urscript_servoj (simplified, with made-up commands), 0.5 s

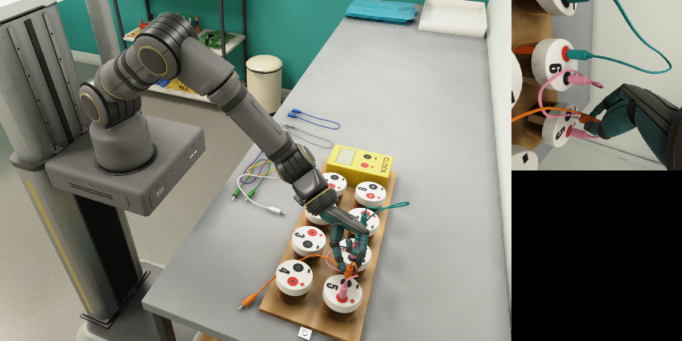R joints 16 45 18 97 55 -33 -104, 631 -104 119, 22 -67 -71, 96 26 6, 2, tips 13 28 104, 14 49 105, 6 38 54. Torso joints 581. Base. Camera 653 -598 730, -30 71 -63, 92 38 -1
servoj([0.2800, 0.7775, 0.3070, 1.6908, 0.9527, -0.5724, -1.8189])
rq_move(247)
set_thumb([0.013, 0.028, 0.104])
set_index([0.014, 0.049, 0.105])
set_middle([0.006, 0.038, 0.054])
set_torso([0.581])
set_base([0.000, 0.000, 0.0000])

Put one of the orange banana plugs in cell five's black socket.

servoj([0.2882, 0.8065, 0.3145, 1.7008, 0.8610, -0.6050, -1.7269])
rq_move(255)
set_thumb([0.014, 0.034, 0.103])
set_index([0.015, 0.043, 0.103])
